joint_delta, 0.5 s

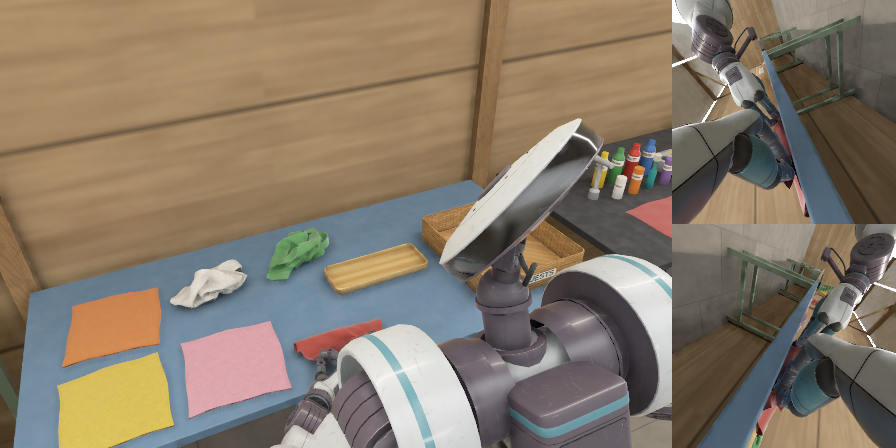R joints 30 41 -48 120 -21 -21 -31, 612 -43 826, 98 0 -20, -1 100 -5, 0, tips 21 50 153, 31 62 155, 6 61 153. L joints 16 41 -31 120 1 -8 -50, 603 111 829, 98 -1 -19, 0 100 -7, 0, tips 25 -51 154, 28 -69 154, 8 -60 153. Torso joints 481. Base. Camera -342 420 1898, 78 -30 -55, -38 -92 -4

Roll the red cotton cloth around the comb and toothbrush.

R447467548483422555494500t505532485i497476488m501492496 L469468527482461555474500t501465483i500521491m499509495 B500500500
